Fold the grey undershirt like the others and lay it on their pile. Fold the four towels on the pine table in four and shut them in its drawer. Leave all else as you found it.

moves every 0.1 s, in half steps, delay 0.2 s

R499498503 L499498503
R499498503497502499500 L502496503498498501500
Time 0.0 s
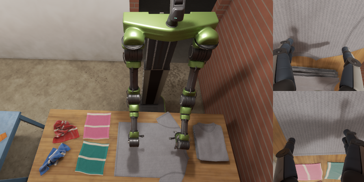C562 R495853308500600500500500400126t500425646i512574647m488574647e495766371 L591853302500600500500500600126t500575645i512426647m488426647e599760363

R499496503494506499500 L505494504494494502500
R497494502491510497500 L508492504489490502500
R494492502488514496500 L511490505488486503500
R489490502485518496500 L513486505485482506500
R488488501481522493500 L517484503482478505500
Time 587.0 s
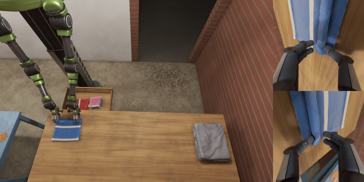C562 R295870354500575434500434425027t500478646i512521647m488521647e266767443 L348870354500575433500567575026t500522646i512479646m488479646e356762445

Ri500499500m500499500
hold
R499498503 L499498503
R500498510 L500498510
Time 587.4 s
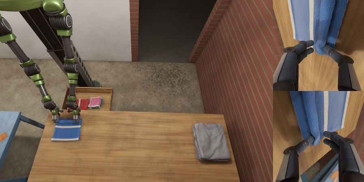C562 R295870354500575434500434425025t500479645i512521647m488521647e266767443 L348870354500575433500567575025t500521645i512480646m488480646e356762445

R499498520 L499498520
R498498533 L498498533
R498498540499500498500 L499496542
R499496544 L500494546
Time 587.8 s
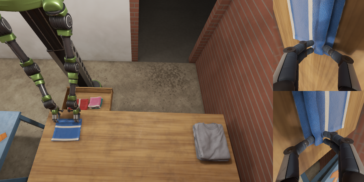C562 R295870356500575434501434425025t500479645i512520647m488520647e266768444 L348870356500575433500567575024t500521645i512480646m488480646e356763447

R499496544 L500494546
R499492542 L499492542
R500490539 L499490537501502502500
R499478534504500499500 L499478534503502501500
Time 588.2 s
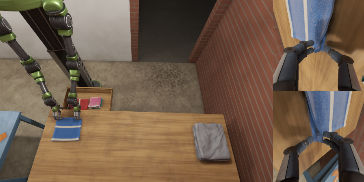C562 R295869363500575434500434425025t500479645i512520647m488520647e263770452 L348869363500575433500567575024t500521645i512480646m488480646e357768457

R497466531507500500500 L500466529507500500500
R497456521510500500500 L500456522510500500500
R498454511510500500500 L501454512512500499500
R499454503510500500500 L501454504510500500500
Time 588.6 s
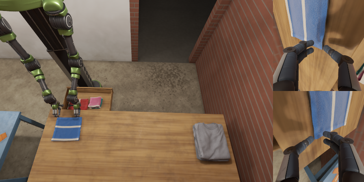C562 R295865368500577436500436423024t500479645i512520647m488520647e260772459 L348865368500576435500565576024t500521645i512480646m488480646e358770466

R499454498510500500500 L501456502510498500500
R499454496510498500500 L502454499510498500500
R498454494512498499500 L502454499512498499500
R499456491509498499500 L501454497510498500500
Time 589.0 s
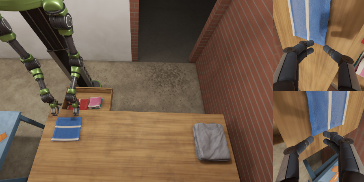C562 R295858369500580440500440420024t500479645i512520647m488520647e258772461 L348858369500580440499560580024t500521645i512480646m488480646e359771468

R499458491509498499500 L501458497509498499500
R499466491507498500500 L501464497507498500500
R498472494506498501500 L501472497
R499484498 L501482497
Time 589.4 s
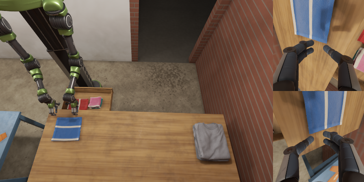C562 R295851368501584445501445416024t500479645i512520647m488520647e259772460 L348851369500584445499555584024t500521645i512480646m488480646e359771468

hold
R500496500 L500496500502500499500
hold
hold
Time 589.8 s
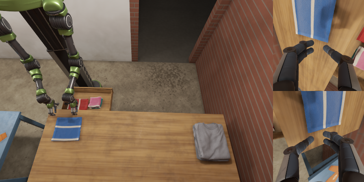C562 R294848367501585447502447415024t500479645i512520647m488520647e259772458 L349848368501585447498553585024t500521645i512480646m488480646e359771467

hold
B507499505
B519498513
B533497522
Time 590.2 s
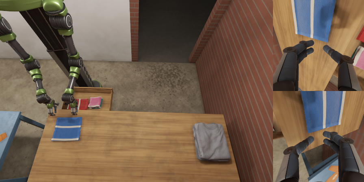C562 R295848367501585447502447415024t500479645i512520647m488520647e259772458 L349848368501585447499553585024t500521645i512480646m488480646e359770466

B542496528
B548495531
B547495531
B541496527
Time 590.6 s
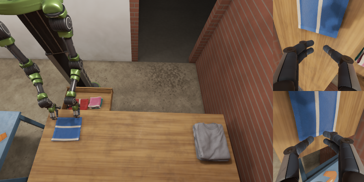C562 R304848353505584447508446416024t500479645i512520647m488520647e262772444 L358847358505585447493553584024t500521645i512480646m488480646e361770457

B531497521
B518498512
hold
hold
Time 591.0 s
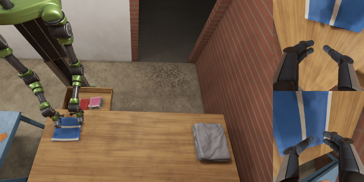C562 R316849336508585448513447416024t500479645i512520647m488520647e267772424 L369848345508585448487552584024t500521645i512480646m488480646e365770445

hold
hold
hold
hold
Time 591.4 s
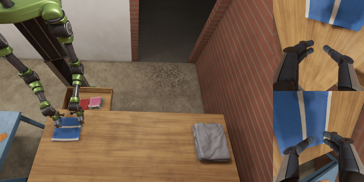C562 R316847338509584447514446417024t500479645i512520647m488520647e268772423 L369847347508585448487553584024t500521645i512480646m488480646e366771445

hold
hold
hold
hold
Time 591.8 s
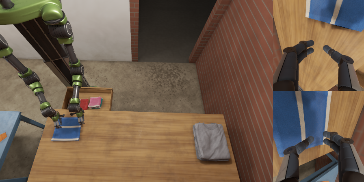C562 R316848336509585448514447416024t500479645i512520647m488520647e268772422 L370848345508585448487553584024t500521645i512480646m488480646e366770444

hold
hold
R498498497500496500500t500496500i500504500m500504500 L496498505500496500500t500504500i500496500m500495500
R496494493500490500500t500487500i500513500m500512500 L491494511501492502500t500513500i500487500m500487500
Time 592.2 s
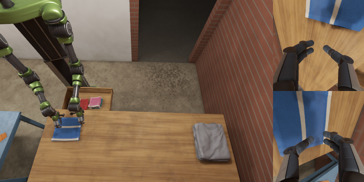C562 R316848337509585447514447417024t500479645i512520647m488520647e268772422 L369848346508585448487553584024t500521645i512480646m488480646e366770444

R493490490501484502500t500480500i500520500m500520500 L485490520499486503500t500520500i500480500m500479500
R493486486501480502500t500483500i500517500 L480488523501482504500m500483500
R492484481502476503500 L475486527501476504500
R492484477502472503500 L472484526502474506500
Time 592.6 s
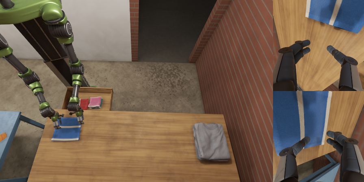C562 R316847335512585448519447417052t500465646i512534647m488533647e268772422 L368847347510585449482553583052t500535646i512466647m488466647e365771445

R494482473503470505500 L467482527502470506500
R494480473503466505500 L463480530503468508500
R495476472505466504500 L460478530503466508500
R496476473506464506500 L456476528504466509500
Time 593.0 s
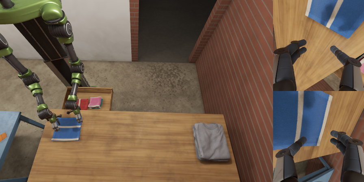C562 R314845331518586452533449421065t500458645i512540647m488540647e269771419 L363844352516586451467551580065t500542645i512460646m488460646e365772449

R499478474504464507500 L455478526504466509500
R502476474504464507500 L455478523504466509500
R502476474506466508500 L455476519502466511500
R503474472507466510500 L454476514503466512500
